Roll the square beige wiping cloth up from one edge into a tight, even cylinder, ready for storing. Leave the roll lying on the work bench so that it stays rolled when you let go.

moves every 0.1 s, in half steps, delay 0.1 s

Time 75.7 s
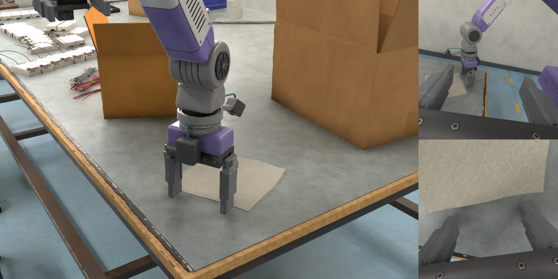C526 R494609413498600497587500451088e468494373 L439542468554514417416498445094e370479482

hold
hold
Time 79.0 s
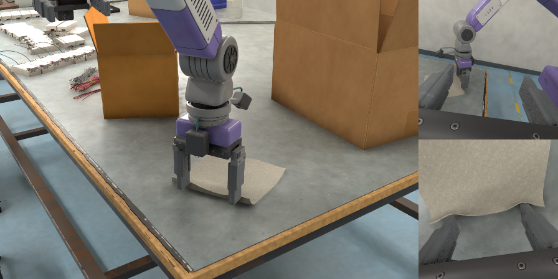C526 R497609418498600497588500452088e468498375 L439542468554514417416498445094e370479482

R488504479
R493510487
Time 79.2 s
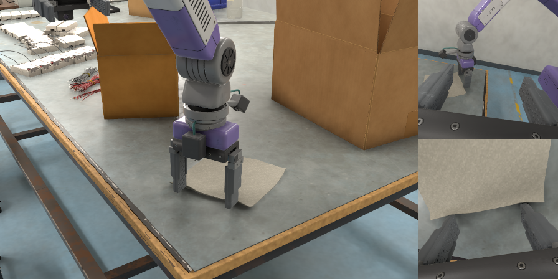C526 R496609415498600497588501452088e468497374 L439542468554514417416498445094e370479482

R500514496
R504512506
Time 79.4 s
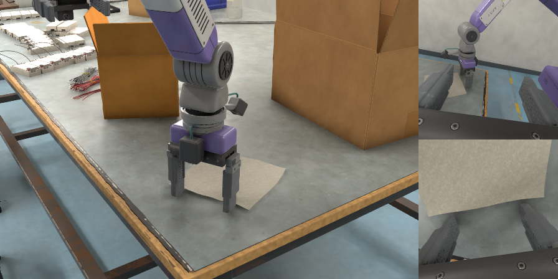C526 R495610414498600497587501452088e468496373 L439542468554514417416498445094e370479482

R507504509
R505498512
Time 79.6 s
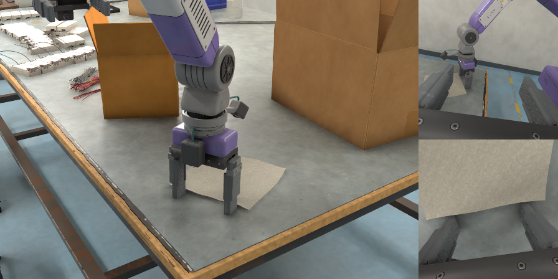C526 R496611415498600497587501451088e469497374 L439542468554514417416498445094e370479482

R503496508
R503492506
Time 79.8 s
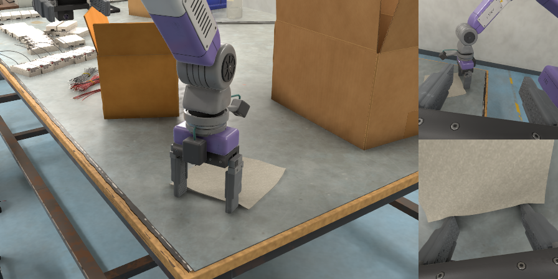C526 R496611416498600497587501452088e469498374 L439542468554514417416498445094e370479482

R502492504
R503494506
